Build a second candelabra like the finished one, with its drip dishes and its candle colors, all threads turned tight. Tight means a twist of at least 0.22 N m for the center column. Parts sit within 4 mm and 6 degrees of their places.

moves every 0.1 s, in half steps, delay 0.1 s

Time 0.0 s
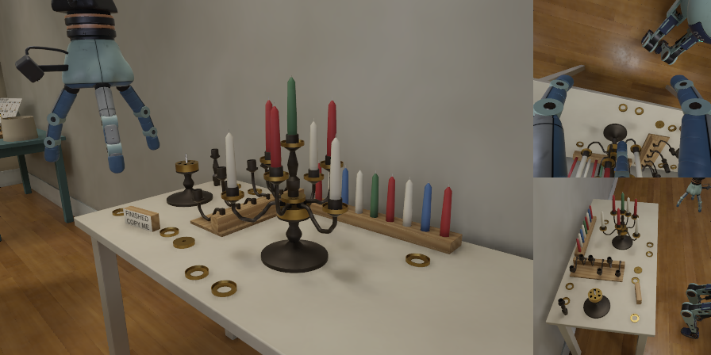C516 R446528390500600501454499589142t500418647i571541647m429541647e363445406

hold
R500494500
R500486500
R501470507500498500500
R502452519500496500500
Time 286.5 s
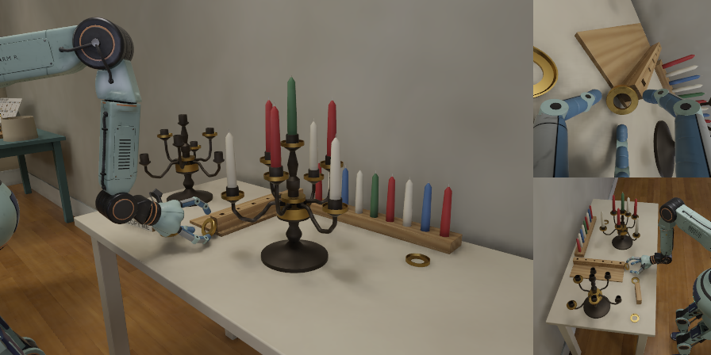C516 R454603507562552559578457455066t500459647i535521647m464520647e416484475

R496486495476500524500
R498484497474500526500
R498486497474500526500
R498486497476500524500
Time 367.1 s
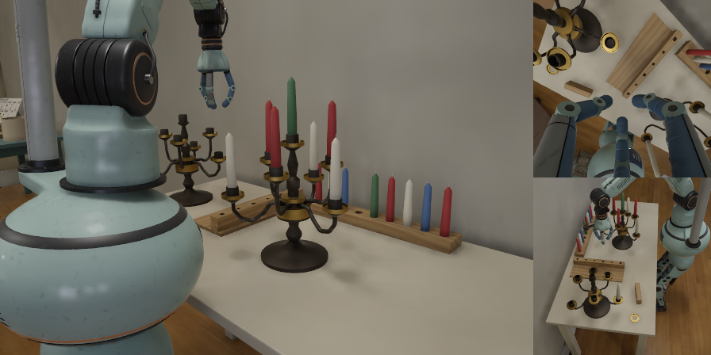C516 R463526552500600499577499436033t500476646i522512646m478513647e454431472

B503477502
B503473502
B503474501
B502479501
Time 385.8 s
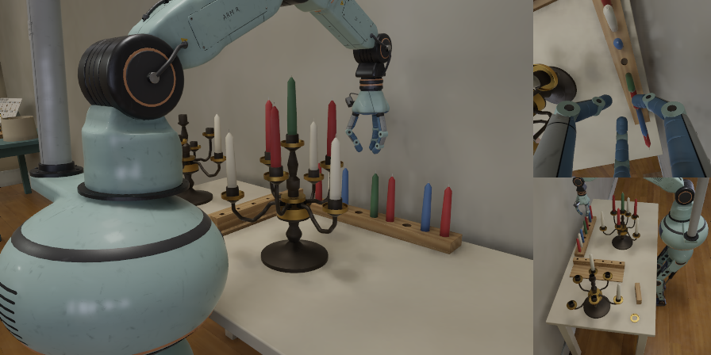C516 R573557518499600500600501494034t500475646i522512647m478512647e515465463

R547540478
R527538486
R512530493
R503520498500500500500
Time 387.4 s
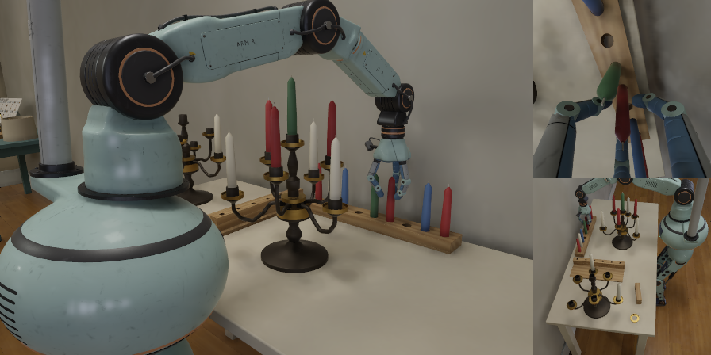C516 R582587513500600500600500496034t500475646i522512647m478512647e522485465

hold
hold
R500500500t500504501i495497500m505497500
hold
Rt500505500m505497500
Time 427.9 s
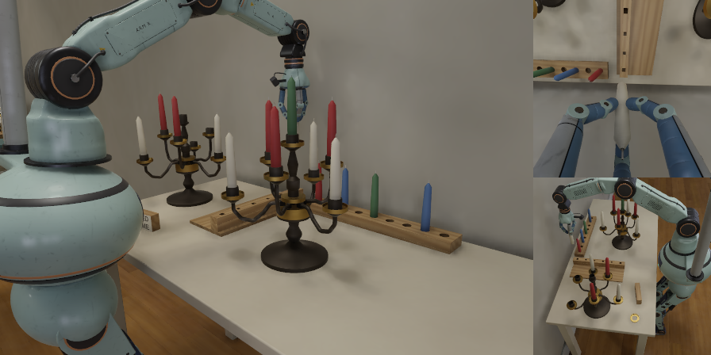C516 R517540579501600500473500596015t500485647i513507647m486508647e457458519

R412494586
R407494585
R406494581501502502500
R401494574
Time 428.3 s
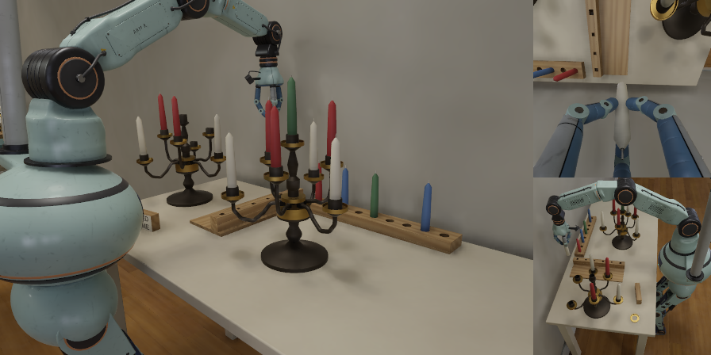C516 R497538597500600500474500597015t500485647i513507647m486508647e448459527

R399494566
R391492559i492494495
R389494553
R389494553
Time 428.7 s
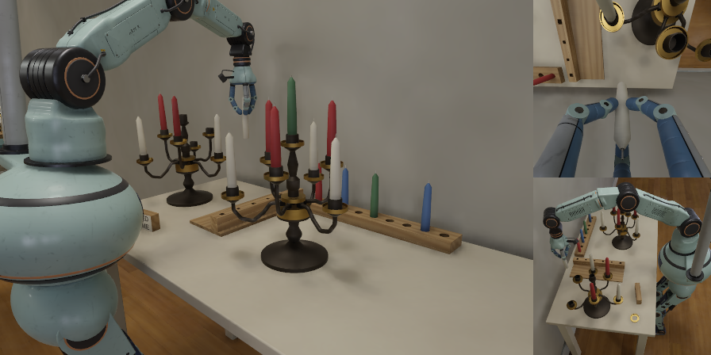C516 R474537610500600500474500597015t500485647i513507646m486508647e437458533

R387494554
R386494553
R389494550
R393496549
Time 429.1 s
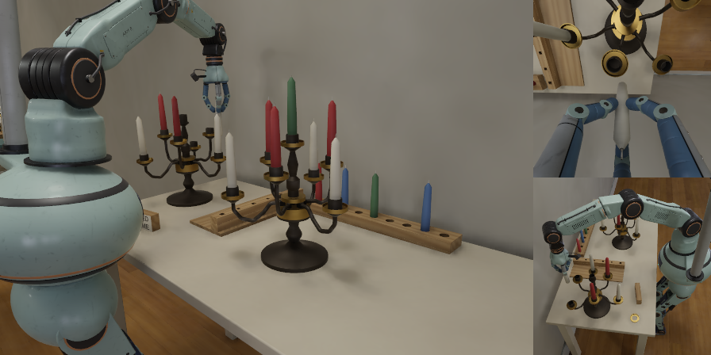C516 R452536620500600500474500597015t500485647i513507646m486508647e428459538

R402498547
R418508538500502500500
R440516527
R464520519
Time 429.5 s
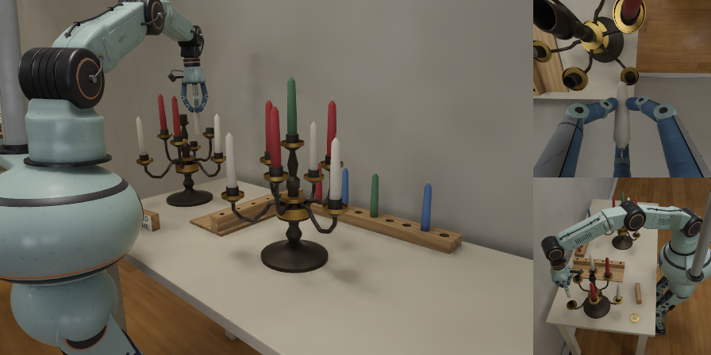C516 R431537630501600499475501597015t500485647i513507646m486508647e416467545

R482522509
R494518502
R499512498
R500506500
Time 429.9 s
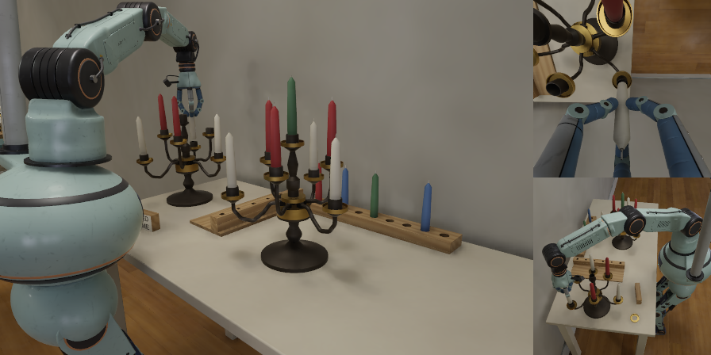C516 R429541631500600500475501597015t500485647i513507646m486508647e415469546

hold
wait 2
R500502500
R502506499
R500510497
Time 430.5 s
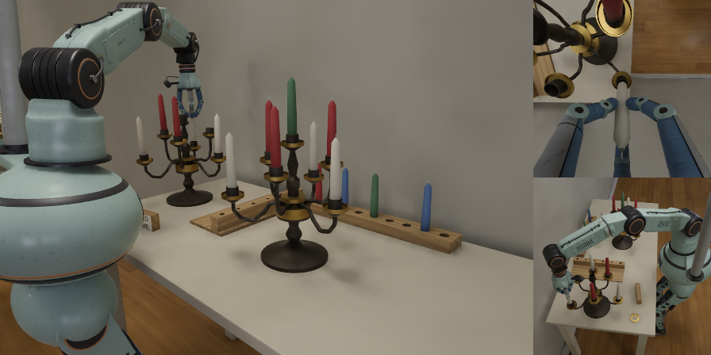C516 R429542631500600500475500597015t500485647i513507646m486508647e415470546

R500508500
R500506500
R500508500
R500508500
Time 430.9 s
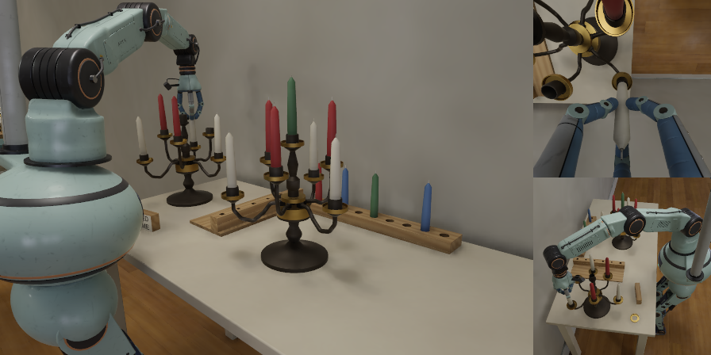C516 R429543631500600500475500597015t500485647i513507646m486508647e415470546

R500510500
R498510501
R500510503
R499510506
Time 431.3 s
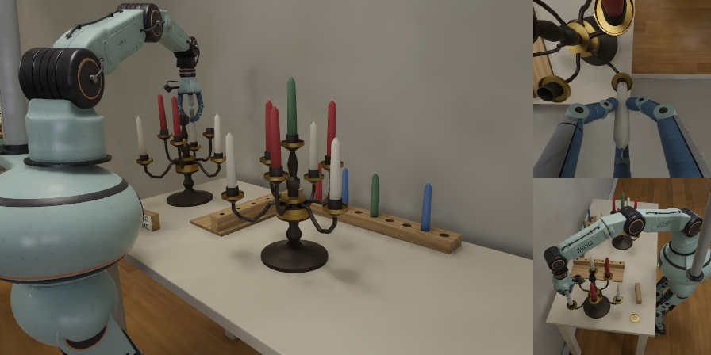C516 R429546631500600500475500597015t500485647i513507646m486508647e415471547

R499510506
R499510506
R500510503
R501510502
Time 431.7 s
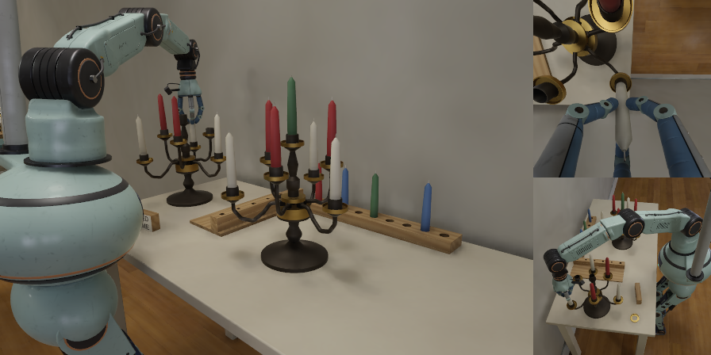C516 R429548632500600499475501597015t500485646i513507646m486508647e415474548

R500508500503500500500
R500508500
R500506500
hold
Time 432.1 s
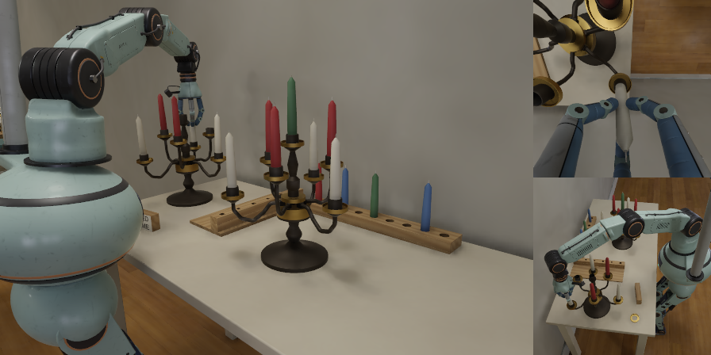C516 R429550632500600501475499597015t500485646i513507646m486508647e415473548

R500500500t499509496i490494495m512491493
Rt499509496
Rt499509496
Rt499509496
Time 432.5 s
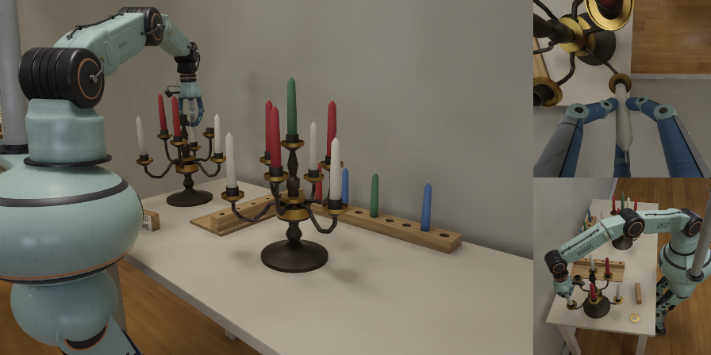C516 R429549632500600501475500597015t500485646i513507646m486508647e415473547

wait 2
R500500503t500505498i495497497m507495496
Rt500501500i499500500m501500500
Rt500498500i502501500m498501500
Rt500496500i503502500m497502500
Rt500491499i508504499m493504499
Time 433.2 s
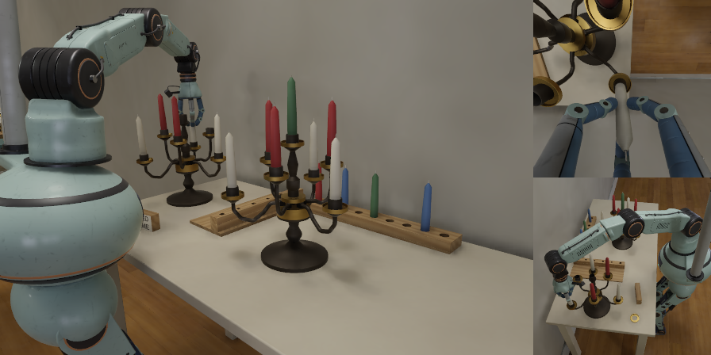C516 R429549633500600501475499597019t500483647i515508647m484509647e415473548

Rt500491500i507504500
Rt500494500m496502500
Rt500498500
R500496500
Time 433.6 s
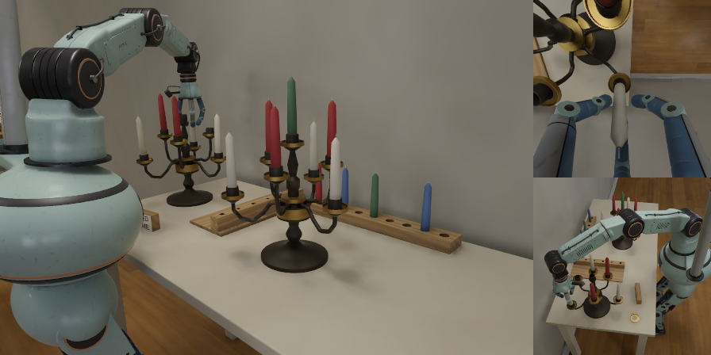C516 R429550633500600501475499597034t500475646i521512646m479512647e415473548

R500488500
R500476500
R500460500
R500446500
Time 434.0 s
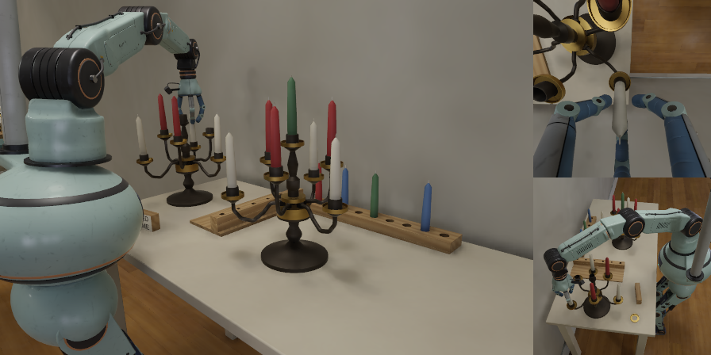C516 R429544633500600501475499597034t500475646i521512647m478512647e415471547

R500432500
R506428498
R517438489
R535458477
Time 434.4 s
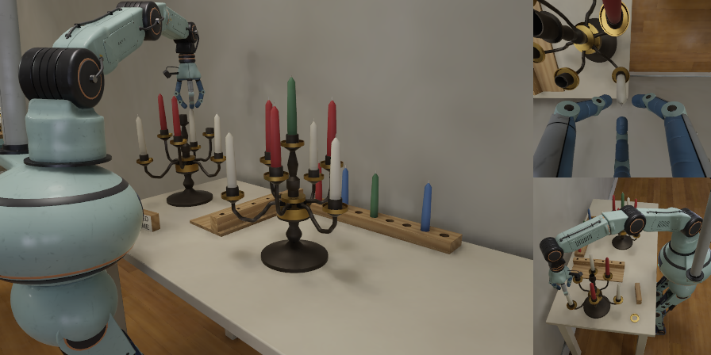C516 R430530632500600501475499597034t500475646i521512647m478512647e416468545

R556478461497500500500
R574500449
R591518438
R602530432500498500500
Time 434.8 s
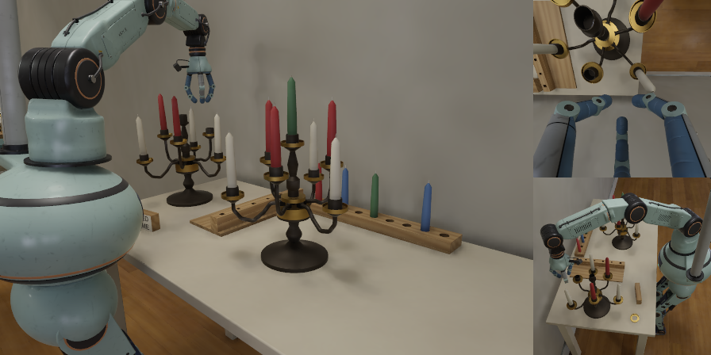C516 R445529621500600500475500597034t500475646i522512647m478512647e423457538

R603532430
R603532430
R602532432
R600534430
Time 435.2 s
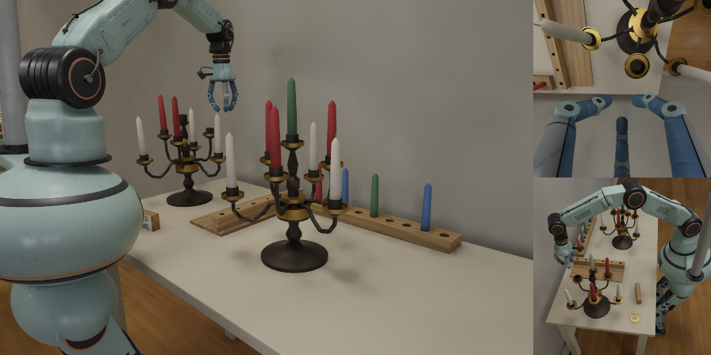C516 R468536606500600500474500597034t500475646i522512647m478512647e433451530

R603534430
R603532430
R603532430
R603534430
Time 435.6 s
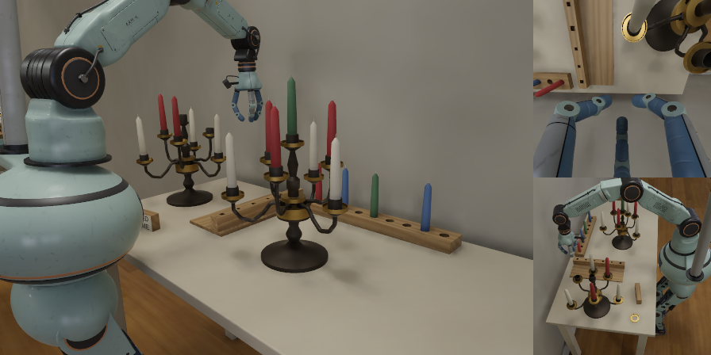C516 R491544591500600501474499597034t500475646i522512647m478512647e445451523

R600534430
R603534430497498500500
R602532432
R602534432
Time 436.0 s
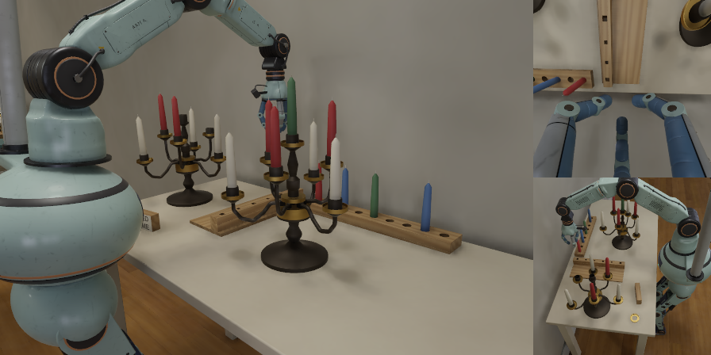C516 R513551576499600500473500596034t500475646i522512647m478512647e457457518

R602534432
R592536436
R578542448
R560544460
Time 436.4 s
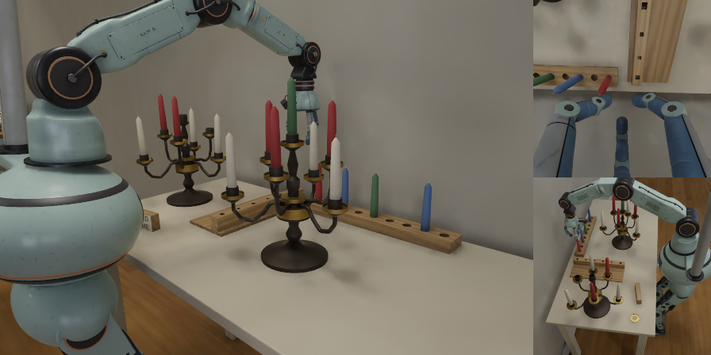C516 R533559562499600500473500596034t500475646i522512647m478512647e468467513

R538542474
R522536485
R509526495
R502516499
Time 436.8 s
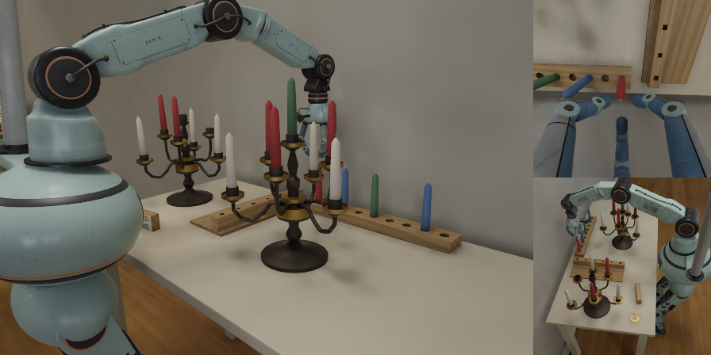C516 R539567558500600499473500596034t500475646i522512647m478512647e472474512

hold
hold
R500500500
hold
R500504500
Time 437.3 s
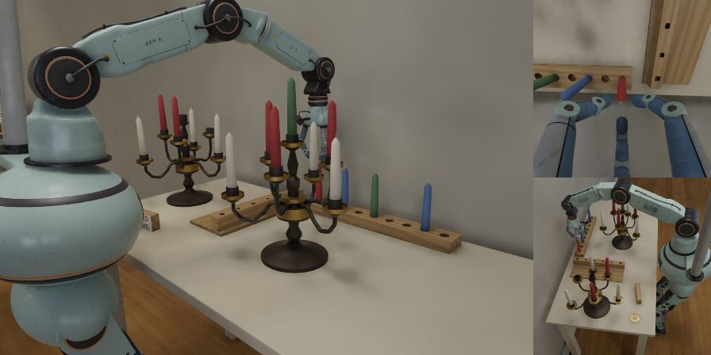C516 R539568558500600499473501596034t500475646i522512647m478512647e472474512

R500512500
R500526500
R500546500
R500562500
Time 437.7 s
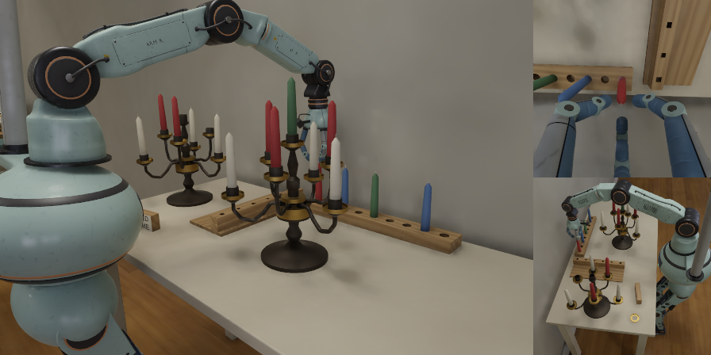C516 R539572558500600499473501596034t500475646i522512647m478512647e473478513

R500568500
R500562500
R498544501
R500524500
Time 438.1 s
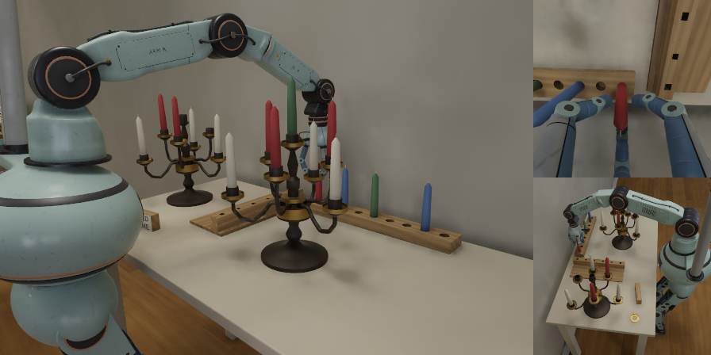C516 R539585558500600499473501596034t500475646i522512647m478512647e475486514

R500510500
hold
Rt500504500i496498500m504498500
Rm505498500
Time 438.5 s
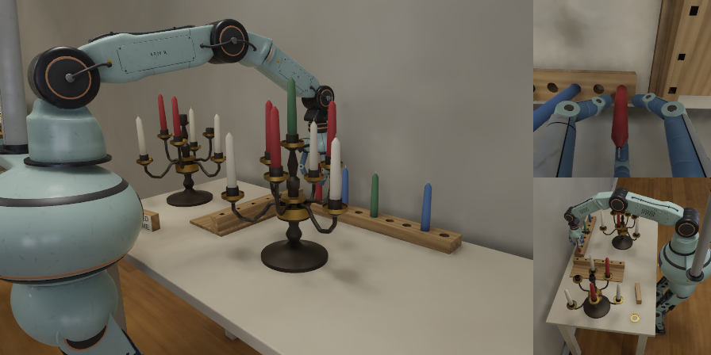C516 R539587558500600499473501596034t500475646i522512647m479512647e475487514

Rt500504500i496498500m505497500
Rt500504500i496498500m505497500
Rt500504500i496498500m505497500
Rt500504501i496497500m505497500
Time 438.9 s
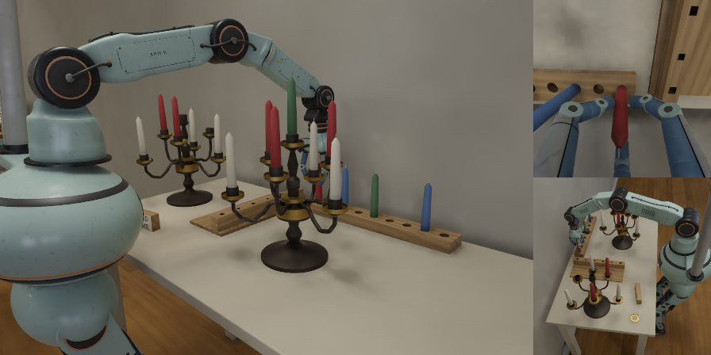C516 R539587558500600499473501596022t500480646i517510647m484509647e475486514

Rt500504501i496497500m505497500
Rt500499500i495497500m500500499
Rt500503499i497499499m504498498
Rt500507496i493496496m509495495
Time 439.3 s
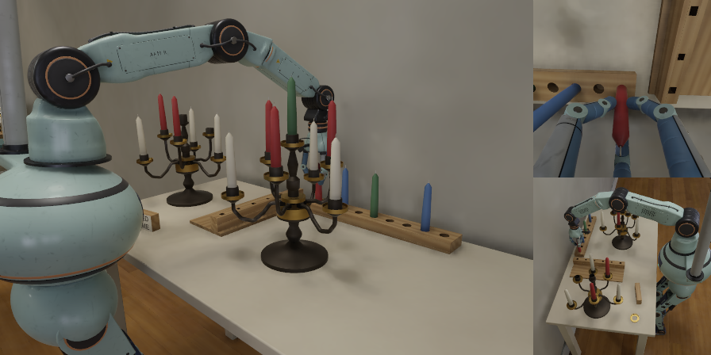C516 R539587558500600499473501596017t500481647i513508647m486508647e475486514

Rt500510496i491495494m512493494
hold
hold
R500494500
